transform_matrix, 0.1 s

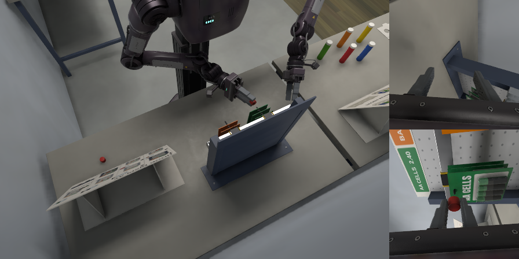R 394 18 1005, 95 30 9, 9 0 -100, 21. L 418 228 915, 71 -44 -55, 48 -27 83, 70. Base. Camera 770 -410 1828, -39 19 -90, 44 90 0
right matrix: 0.302 0.092 0.949 0.394 -0.953 -0.004 0.304 0.018 0.031 -0.996 0.086 1.005; gripper: 0.021
left matrix: 0.518 0.479 0.709 0.418 0.855 -0.275 -0.439 0.228 -0.016 0.834 -0.552 0.915; gripper: 0.070
base: 0.000 0.000 0.000

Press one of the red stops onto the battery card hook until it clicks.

right matrix: 0.302 0.091 0.949 0.395 -0.953 -0.004 0.303 0.017 0.031 -0.996 0.085 1.004; gripper: 0.017
left matrix: 0.518 0.479 0.709 0.418 0.855 -0.276 -0.438 0.228 -0.015 0.833 -0.553 0.915
